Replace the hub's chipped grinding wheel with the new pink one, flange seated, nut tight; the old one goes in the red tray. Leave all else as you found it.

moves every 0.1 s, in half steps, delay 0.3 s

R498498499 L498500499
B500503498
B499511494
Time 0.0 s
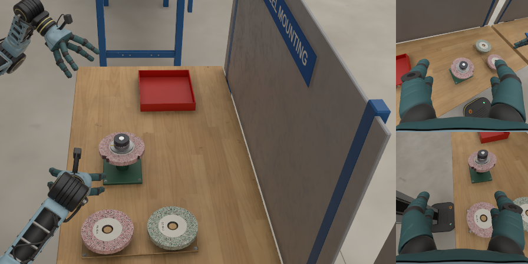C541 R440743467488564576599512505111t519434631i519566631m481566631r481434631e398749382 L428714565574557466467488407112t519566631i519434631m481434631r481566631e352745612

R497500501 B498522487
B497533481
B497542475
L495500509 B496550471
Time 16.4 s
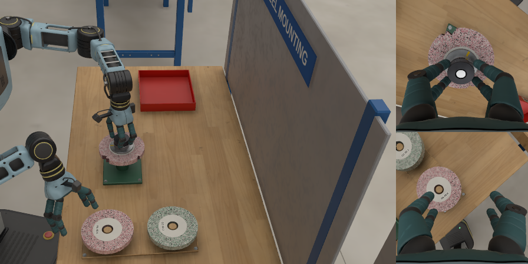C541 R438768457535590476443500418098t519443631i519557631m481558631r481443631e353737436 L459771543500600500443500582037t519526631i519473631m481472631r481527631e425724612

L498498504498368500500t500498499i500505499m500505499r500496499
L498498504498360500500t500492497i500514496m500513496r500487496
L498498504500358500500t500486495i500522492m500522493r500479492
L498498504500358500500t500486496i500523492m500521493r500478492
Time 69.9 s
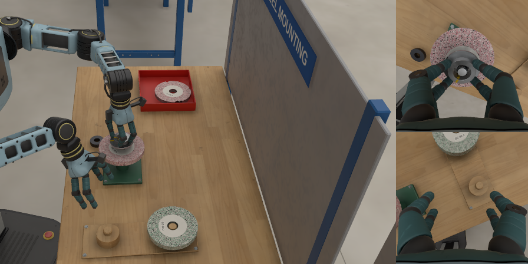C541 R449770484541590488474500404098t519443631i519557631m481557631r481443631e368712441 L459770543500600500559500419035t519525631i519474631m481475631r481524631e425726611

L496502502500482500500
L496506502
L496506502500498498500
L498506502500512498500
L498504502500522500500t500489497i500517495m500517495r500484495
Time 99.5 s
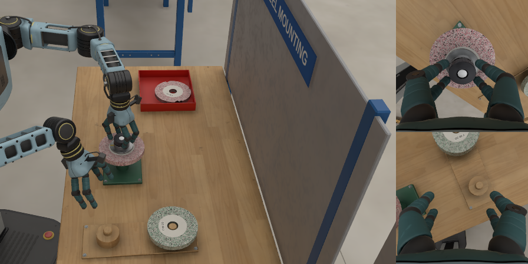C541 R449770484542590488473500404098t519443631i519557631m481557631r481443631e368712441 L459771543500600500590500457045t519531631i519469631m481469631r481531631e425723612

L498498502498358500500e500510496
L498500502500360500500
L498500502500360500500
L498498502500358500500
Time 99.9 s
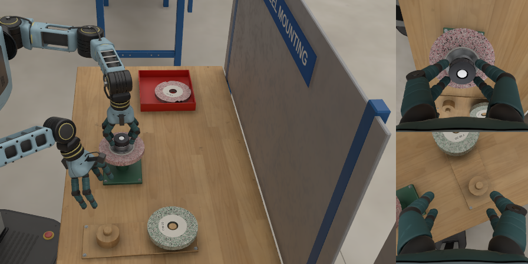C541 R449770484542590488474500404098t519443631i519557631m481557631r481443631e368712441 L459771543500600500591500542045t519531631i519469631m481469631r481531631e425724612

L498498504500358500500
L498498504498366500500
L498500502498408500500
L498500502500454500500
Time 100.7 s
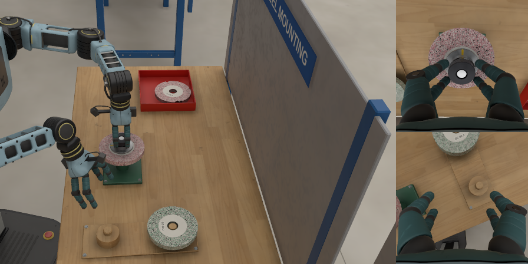C541 R449770484542590488473500404098t519443631i519557631m481557631r481443631e368712441 L459771543500600500484500599045t519531631i519469631m481469631r481531631e425725611

hold
L496498502500504500500t500494500m500505500r500494500
L496500502500514500500t500494500i500505500m500505500r500494500
L498500502500532500500t500494500m500505500r500494500
L498500502500570500500t500499499i500501500m500501499r500498499
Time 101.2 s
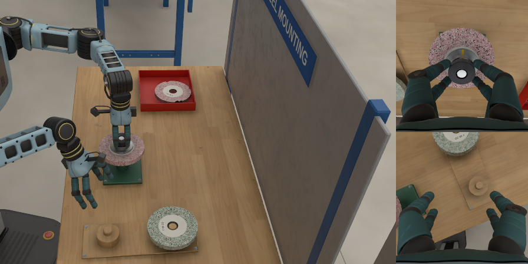C541 R449770484542590488473500404098t519443631i519557631m481557631r481443631e368712441 L459771543500600500485500599036t519526631i519473631m481473631r481527631e425725611

L498498502500608500500t500495498i500508498m500509498r500490497
L498500502500632500500t500490496i500516495m500516495r500483494
L498498502500640500500t500487495i500520493m500521493r500478492
L496498502500642500500t499488496i500519494
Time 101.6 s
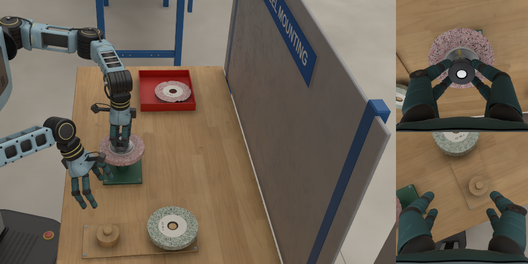C541 R449770484542590488474500404098t519443631i519557631m481557631r481443631e368712441 L459771543500600500523500597032t519523631i519475631m481475631r481525631e425725611

L496498502500642500500r500480493
L496498502500642500500
L496498502500642498500
L496498502500642498500
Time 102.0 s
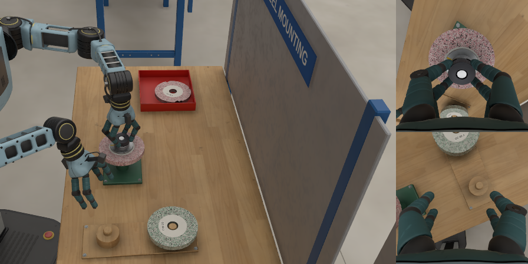C541 R449770484541590488474500404098t519443631i519557631m481557631r481443631e368712441 L459771543500600500589500545029t519522630i519477630m481477631r481524631e425724612

L496498502500642500500
L496498502500642500500
L496498502500642500500
L496498502500640500500
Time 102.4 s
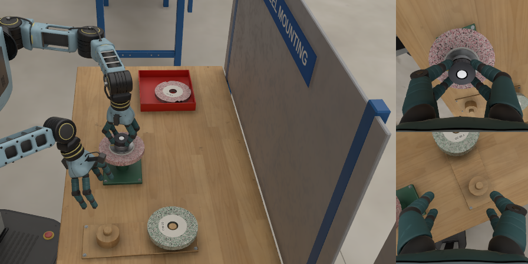C541 R449770484541590488474500404098t519443631i519557631m481557631r481443631e367712441 L459771543500600500591500459029t519522630i519477630m481477631r481524631e425724612

L496498504500640500500
L496498504500642500500
L496498504500642498500
L496498504500642500500
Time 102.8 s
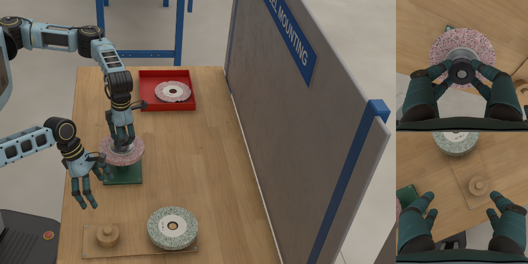C541 R449770484541590488473500404098t519443631i519557631m481557631r481443631e367712441 L459771543500600500527500404029t519522630i519477630m481477631r481524631e425723612

L496498504500642500500
L496498504500642500500
L496498504500642500500
L496498504500642500500
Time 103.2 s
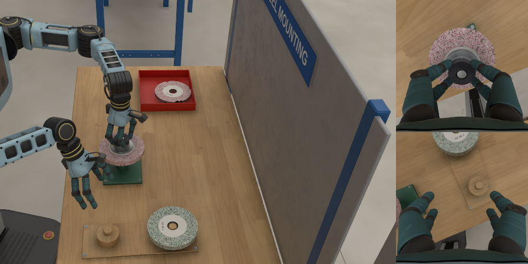C541 R449770484541590488473500404098t519443631i519557631m481557631r481443631e367712441 L459771543500600500443500418029t519522630i519477630m481477631r481523631e425723612

L496498504500642500500
L498498504500640500500
L498498504500640500500
L498498504500642500500
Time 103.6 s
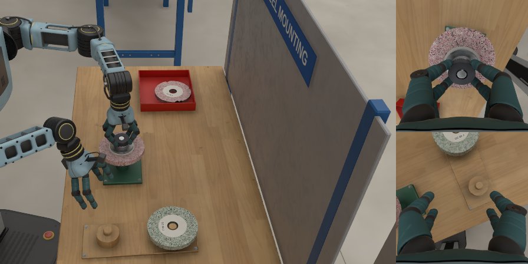C541 R449770484541590488473500404098t519443631i519557631m481557631r481443631e367712441 L459771543500600500400500493029t519522630i519477630m481477631r481523631e425722612

L498498504500634500500
L498498504500592500500
L498498504500546500500
hold
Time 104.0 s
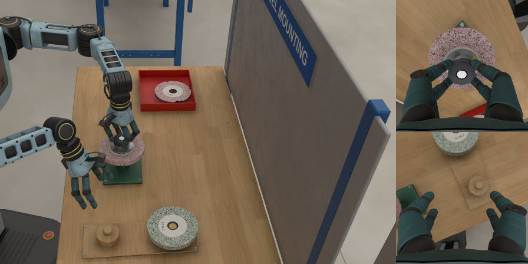C541 R449770484542590488473500404098t519443631i519557631m481557631r481443631e367712441 L459771543500600500430500571029t519522630i519477630m481477631r481523631e425722612

Lt499493498i500512496m500513496r500487496
Lt499492498i500513496m500514496r500486496
Lt499494499i500511497m500511497r500488497
Lt500498499i500504499m500504499r500496499
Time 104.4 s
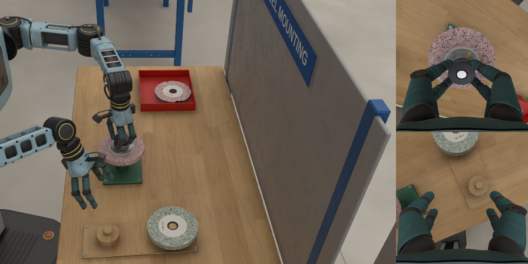C541 R449770484542590488473500404098t519443631i519557631m481557631r481443631e368712441 L459771543500600500446500584030t519522630i519476631m481476631r481524631e425722612

L498498502500496500500t500501500i500499500m500499500r500501500
L498498502500486500500t500503500i500497500m500497500r500503500
L498498502500468500500t500505500i500495500m500496500r500505500
L498498502500432500500t500507500i500494500m500494500r500506500
L498498502500400500500i500494500
L498498502500378500500i500498500m500498500r500502500
L498498504500370500500
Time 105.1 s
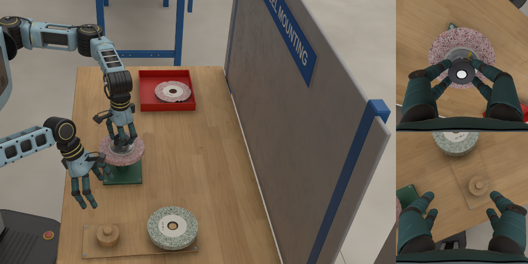C541 R449770484542590488474500404098t519443631i519557631m481557631r481443631e368712441 L459771543500600500435500576038t519526630i519472631m481472631r481528631e425722612

L496500504500368500500
L496500502498368500500
L498500502498368500500
L498498502500368500500
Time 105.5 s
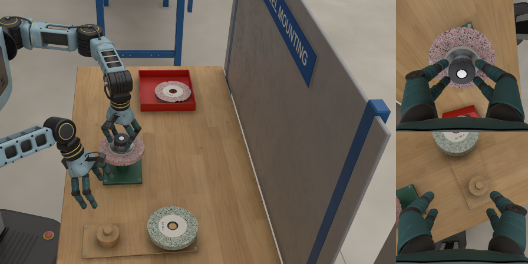C541 R449770484542590488474500404098t519443631i519557631m481557631r481443631e368712441 L459771543500600500401500512045t519530630i519469631m481469631r481530631e425722612

L498498502500368500500
L498498502500368500500
L498498502500368498500
L498498504500368500500
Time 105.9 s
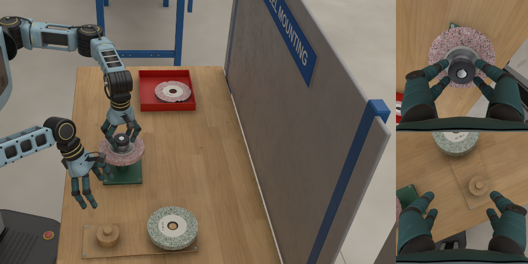C541 R449770484542590488474500404098t519443631i519557631m481557631r481443631e368712441 L459771543500600500424500435045t519530630i519469631m481469631r481530631e425723612

L498498502500368500500
L498500502500368500500
L498500502500368500500
L498500502500376500500
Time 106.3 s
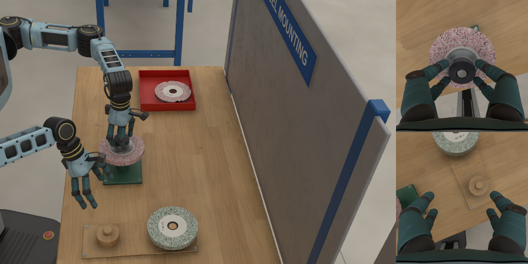C541 R449770484542590488474500404098t519443631i519557631m481557631r481443631e368712441 L459771543500600500496500400045t519530630i519469631m481469631r481530631e425723612

L498498502500414500500
L498498502500456500500
hold
hold
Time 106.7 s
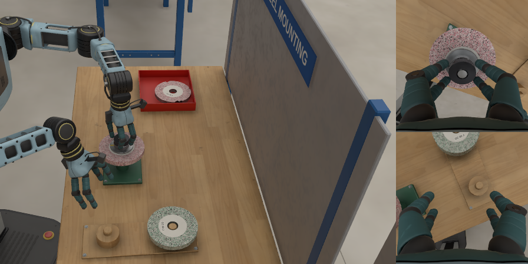C541 R449770484542590488473500404098t519443631i519557631m481557631r481443631e368712441 L459771543500600500568500427045t519530630i519469631m481469631r481530631e425723612

hold
Lt499496500i500504500m500505500r500495500
L498498502500504498500
L498498502500516498500t500496500i500504500
L498498504500532500500t500496500i500504500m500505500r500495500
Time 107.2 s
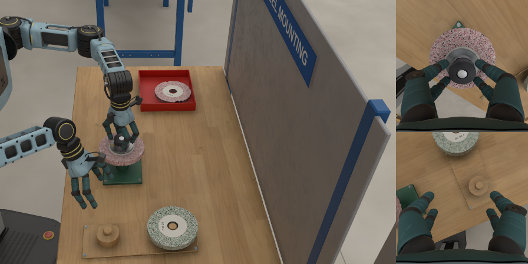C541 R449770484542590488473500404098t519443631i519557631m481557631r481443631e368712441 L459771543500600500576500435044t519530630i519470631m481470631r481530631e425723612

L498500504500566500500i500504500m500505500r500495500
L496500502500600500500t500501500i500504500r500500501
L496500502500622500500i500504500m500499500r500500499
L496500502500628500500t500496500i500506499m500506499r500492498
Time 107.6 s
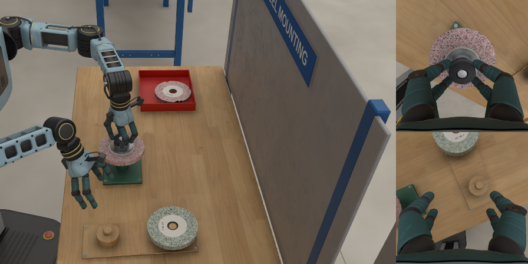C541 R449770484541590488473500404098t519443631i519557631m481557631r481443631e368712441 L459771543500600500562500422035t519525631i519474631m481475631r481526631e425723612

L498500502500630500500t500490498i500513496m500513496r500484495
L498500502500630500500t500486496i500519494m500520493r500479493
L498498502500630500500i500520493r500481494
L498498502500630500500
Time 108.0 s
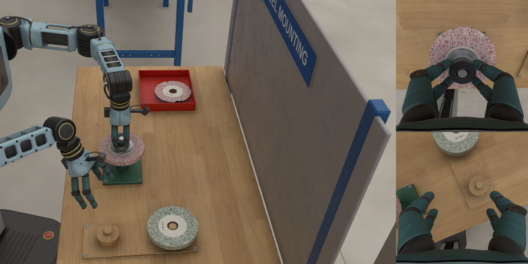C541 R449770484542590488473500404098t519443631i519557631m481557631r481443631e368712441 L459771543500600500490500401034t519525631i519475631m481477631r481524631e425723612

L498498502500630500500
L498498502500630500500
L498498502500630500500
L498498502500622500500
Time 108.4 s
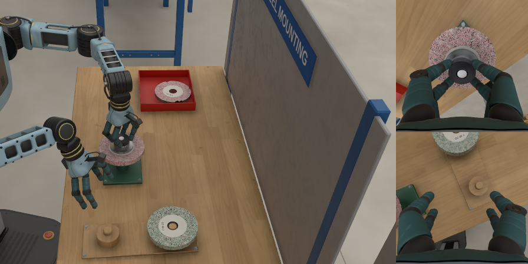C541 R449770484541590488474500404098t519443631i519557631m481557631r481443631e368712441 L459771543500600500421500439032t519523630i519476631m481478631r481523630e425722612

L496498502500584500500
L496498502500542500500
Lt499491498i500517495m500515495r500486496
Lt499490497i500519494m500517494r500484495
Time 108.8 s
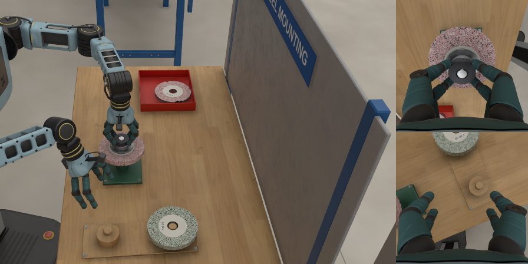C541 R449770484541590488474500404098t519443631i519557631m481557631r481443631e368712441 L459772543500600500400500507032t519523630i519476631m481478631r481523630e425722612

Lt499489497i500520493m500518493r500483494
L496498502500506500500
L496498502500540500500
L496498502500578500500
